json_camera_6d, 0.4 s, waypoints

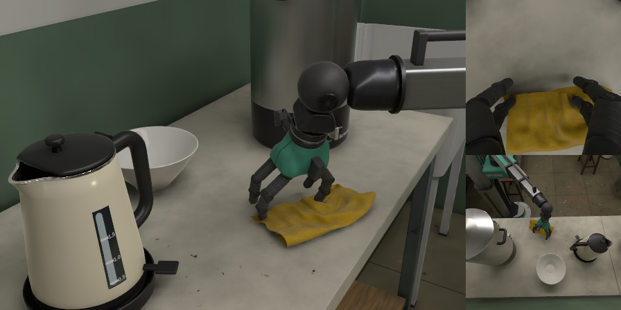R 96 75 878, -13 70 70, 90 -21 38, 97, tips 18 -56 147, 18 56 146, -18 58 146, -18 -57 146. Camera 479, -3 -90 -44
{"arm": {"position": [0.096, 0.075, 0.878], "rotation": [-0.418, -0.683, 0.600, 0.899, -0.213, 0.383], "gripper": 0.097, "thumb": [0.018, -0.056, 0.147], "index": [0.018, 0.056, 0.146], "middle": [-0.018, 0.058, 0.146], "ring": [-0.018, -0.057, 0.146]}}

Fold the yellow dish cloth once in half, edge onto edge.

{"arm": {"position": [0.095, 0.076, 0.878], "rotation": [-0.414, -0.682, 0.602, 0.899, -0.205, 0.386], "gripper": 0.100, "thumb": [0.018, -0.060, 0.147], "index": [0.018, 0.060, 0.146], "middle": [-0.018, 0.058, 0.147], "ring": [-0.018, -0.059, 0.147]}}
